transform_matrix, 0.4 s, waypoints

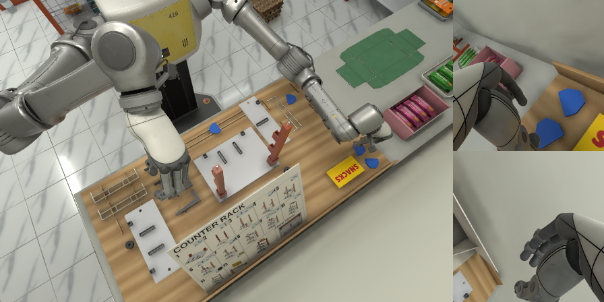R 654 -234 1246, 11 -48 -87, 98 21 1, 30, tips 15 27 134, 25 74 136, 6 74 135, -11 74 131. L 803 450 850, 0 0 -100, -35 -94 0, 29, tips 15 -20 122, 16 -82 124, 7 -47 80, -11 -43 71. Base. Camera 839 -190 1701, -33 19 -92, 54 84 -2
right matrix: -0.178 0.977 0.115 0.654 0.850 0.212 -0.483 -0.234 -0.496 0.011 -0.868 1.246; gripper: 0.030; thumb: 0.015 0.027 0.134; index: 0.025 0.074 0.136; middle: 0.006 0.074 0.135; ring: -0.011 0.074 0.131
left matrix: 0.935 -0.354 -0.003 0.803 -0.354 -0.935 0.005 0.450 -0.004 -0.003 -1.000 0.850; gripper: 0.029; thumb: 0.015 -0.020 0.122; index: 0.016 -0.082 0.124; middle: 0.007 -0.047 0.080; ring: -0.011 -0.043 0.071
base: 0.000 0.000 0.000

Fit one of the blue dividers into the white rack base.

right matrix: -0.178 0.977 0.114 0.655 0.850 0.211 -0.482 -0.234 -0.495 0.011 -0.869 1.246; index: 0.025 0.075 0.136
left matrix: 0.937 -0.350 0.001 0.802 -0.350 -0.937 -0.001 0.450 0.002 0.001 -1.000 0.833; gripper: 0.028
